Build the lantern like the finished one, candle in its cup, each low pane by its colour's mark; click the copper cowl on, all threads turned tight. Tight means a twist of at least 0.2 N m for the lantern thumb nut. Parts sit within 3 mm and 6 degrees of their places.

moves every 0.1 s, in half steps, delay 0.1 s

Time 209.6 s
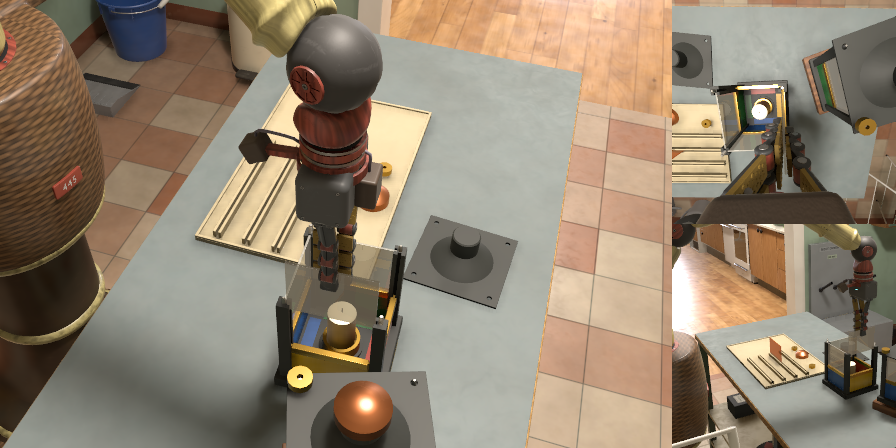C546 R502659385500600500474500404002e427540440

R500498500
hold
hold
R497514503
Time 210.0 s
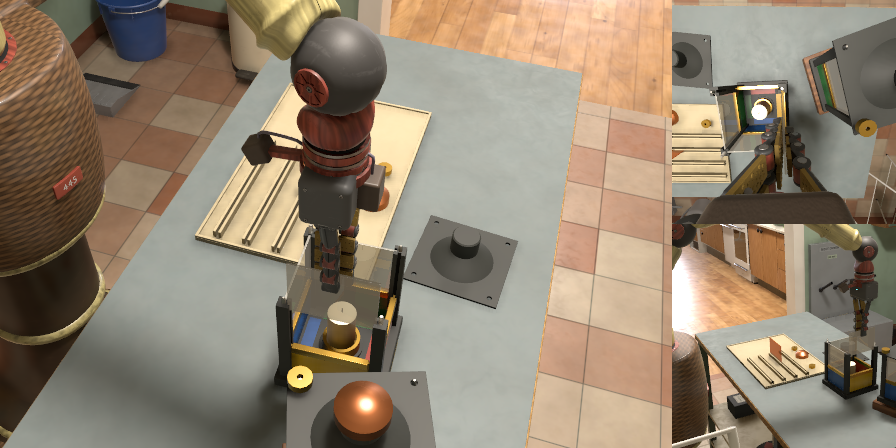C546 R502660385499600500474500404002e427540440

R498536501
R497556500
R499562498
R497556500
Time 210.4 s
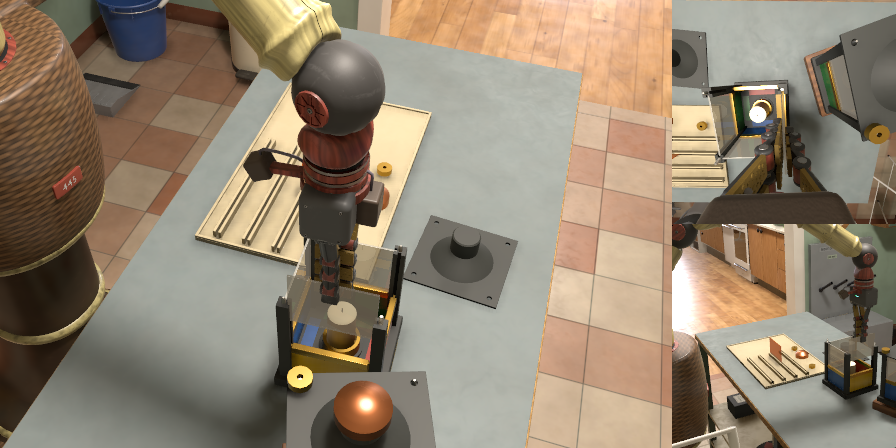C546 R502669385499600501474500404002e430546438

R497540503
R497524503
R497518503500500500511
R497508500
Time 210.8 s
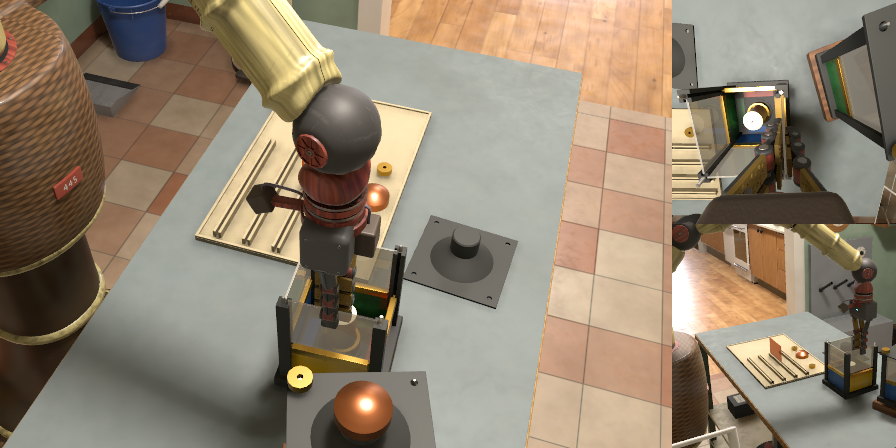C546 R502678385499600500474500404002e432549437

hold
hold
hold
R498496501
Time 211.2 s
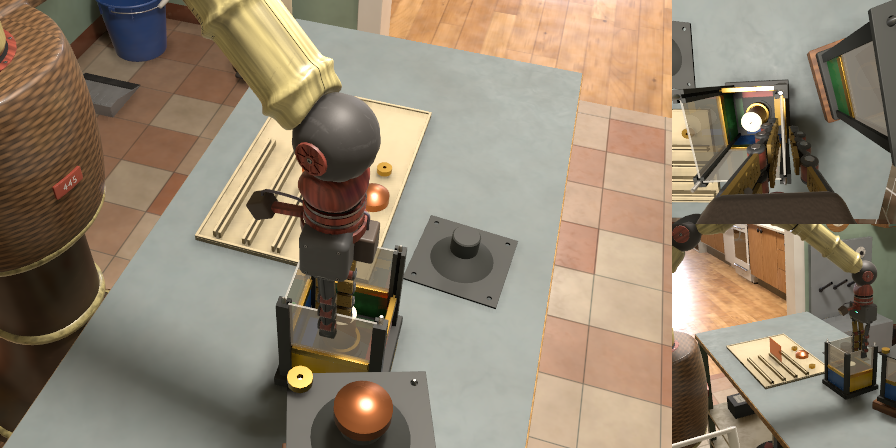C546 R502679385499600501474500404017e432550436

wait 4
R497496503
hold
hold
hold
R497478500
R497464500
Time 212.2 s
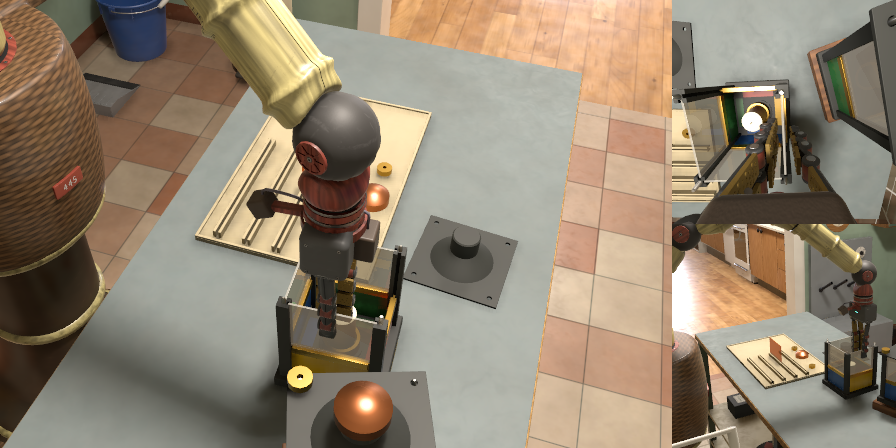C546 R502679385499600501474500404017e432549437

R497460500499498498500
R495466504500494500500
R498458507500488500500
R498448513500480500500
